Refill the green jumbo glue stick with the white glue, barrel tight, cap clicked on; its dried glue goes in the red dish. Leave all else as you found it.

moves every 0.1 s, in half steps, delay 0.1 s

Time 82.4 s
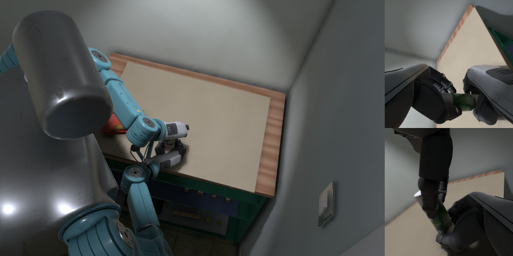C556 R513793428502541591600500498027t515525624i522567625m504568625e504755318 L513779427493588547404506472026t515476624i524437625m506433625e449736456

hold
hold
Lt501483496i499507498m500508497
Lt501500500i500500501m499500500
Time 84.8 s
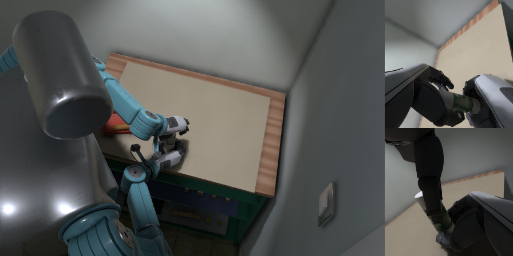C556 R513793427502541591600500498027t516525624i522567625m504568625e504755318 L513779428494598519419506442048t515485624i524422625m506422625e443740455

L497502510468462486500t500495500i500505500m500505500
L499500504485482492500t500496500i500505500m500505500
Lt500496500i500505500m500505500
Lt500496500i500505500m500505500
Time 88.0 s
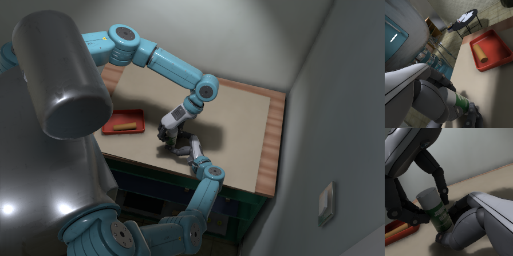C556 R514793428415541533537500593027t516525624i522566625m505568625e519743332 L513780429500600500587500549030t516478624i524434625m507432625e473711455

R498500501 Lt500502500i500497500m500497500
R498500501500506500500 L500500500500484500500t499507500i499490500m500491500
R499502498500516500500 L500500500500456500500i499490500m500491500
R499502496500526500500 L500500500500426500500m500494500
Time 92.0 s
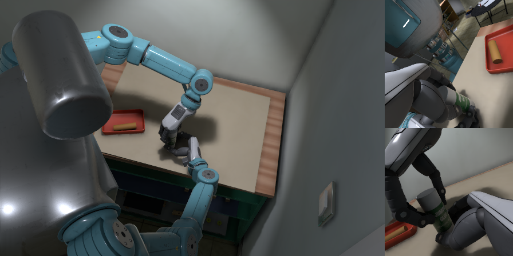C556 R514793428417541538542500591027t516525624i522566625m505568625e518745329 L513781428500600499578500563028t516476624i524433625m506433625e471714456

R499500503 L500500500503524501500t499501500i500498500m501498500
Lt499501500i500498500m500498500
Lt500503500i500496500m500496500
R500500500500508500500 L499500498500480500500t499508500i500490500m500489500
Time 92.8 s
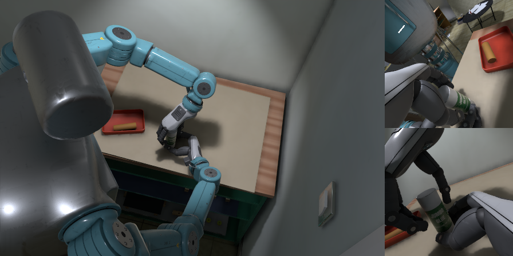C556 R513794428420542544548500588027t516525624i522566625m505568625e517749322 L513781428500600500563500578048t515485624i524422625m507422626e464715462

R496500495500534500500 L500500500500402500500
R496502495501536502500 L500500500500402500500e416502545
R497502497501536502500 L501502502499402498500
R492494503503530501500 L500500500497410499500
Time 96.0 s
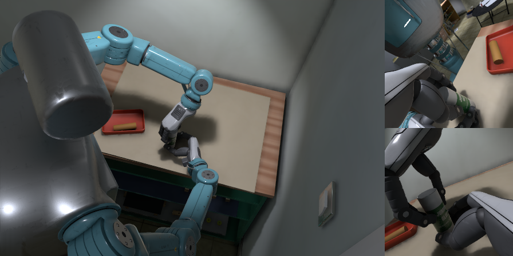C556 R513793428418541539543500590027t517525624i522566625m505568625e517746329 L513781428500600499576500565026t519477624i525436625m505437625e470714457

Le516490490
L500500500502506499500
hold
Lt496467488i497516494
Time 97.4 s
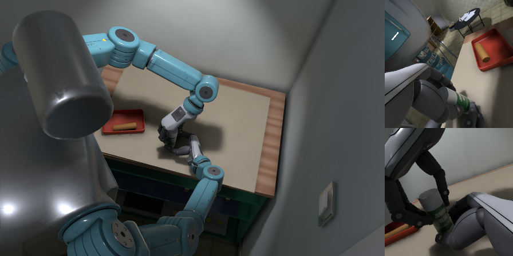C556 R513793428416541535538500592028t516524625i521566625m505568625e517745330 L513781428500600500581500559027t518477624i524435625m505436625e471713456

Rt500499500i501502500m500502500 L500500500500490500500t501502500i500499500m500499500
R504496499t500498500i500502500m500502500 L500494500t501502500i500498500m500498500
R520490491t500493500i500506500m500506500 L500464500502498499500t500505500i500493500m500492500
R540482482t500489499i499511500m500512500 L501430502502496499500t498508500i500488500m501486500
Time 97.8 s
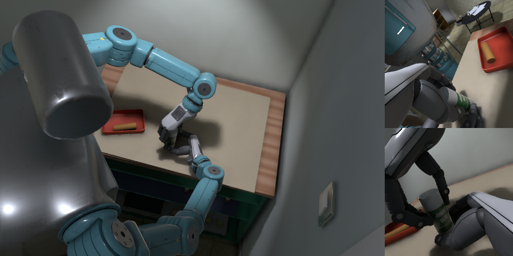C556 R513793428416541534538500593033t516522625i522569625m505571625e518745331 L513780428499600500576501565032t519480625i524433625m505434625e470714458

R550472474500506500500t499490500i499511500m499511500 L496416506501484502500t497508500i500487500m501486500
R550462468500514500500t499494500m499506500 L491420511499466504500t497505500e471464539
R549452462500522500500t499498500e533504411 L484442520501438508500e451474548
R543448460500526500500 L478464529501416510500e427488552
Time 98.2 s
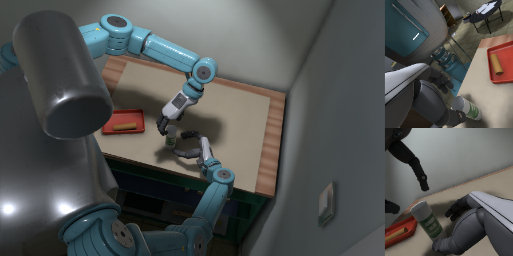C556 R523787423417541538542500591055t516512624i521581625m504582625e523745323 L512764429499600501567500575054t517488625i524419625m506419625e466707464

R525464475500518500500 L475478532502406512500t499500500e412494553
R506486492 L475484532502404512500e407492549
R500498500501500502500 L475486534502404512500e402488542
L477484531501412510500e405482532
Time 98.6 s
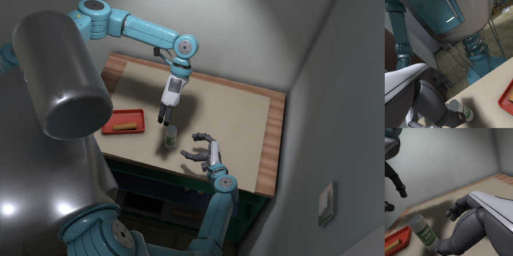C556 R529780418423542548553500585055t515512624i521582625m504582625e527744309 L507758435491600499506501600056t516489625i524418625m506418625e448704475

L485490518500444506500
hold
L500500500
hold
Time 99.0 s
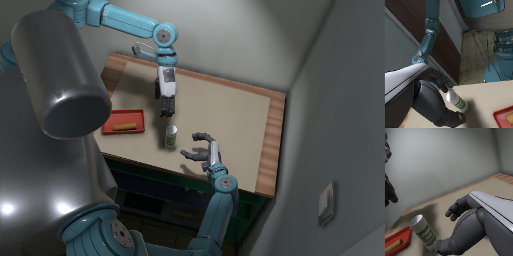C556 R529780418423541548553500585055t515512624i521582625m504582625e527744310 L503756439487599495464500593056t515489625i524418625m506418625e435702480

hold
hold
hold
hold
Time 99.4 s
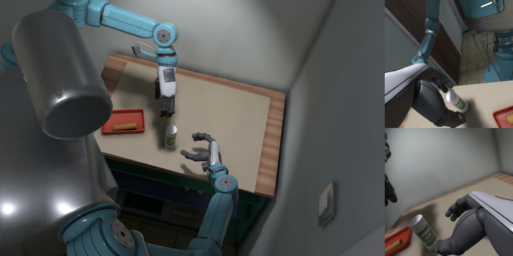C556 R529780418423541548553500585055t515512624i521582625m504582625e527744310 L503756439487599495464500593056t515489625i524418625m506418625e435702480

hold
hold
hold
hold
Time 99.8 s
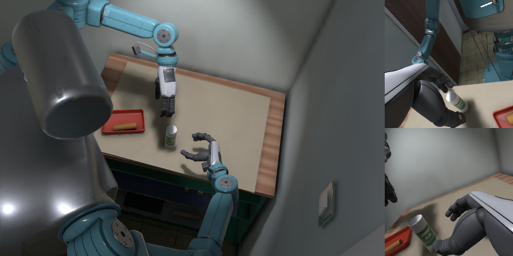C556 R529780418423541548553500585055t515512624i521582625m504582625e527744310 L503756439487599495464500593056t515489625i524418625m506418625e435702480

hold
hold
hold
hold
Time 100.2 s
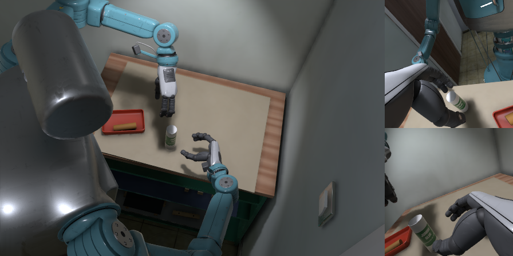C556 R529780418423541548553500585055t515512624i521582625m504582625e527744310 L503756439487599495464500593056t515489625i524418625m506418625e435702480

done
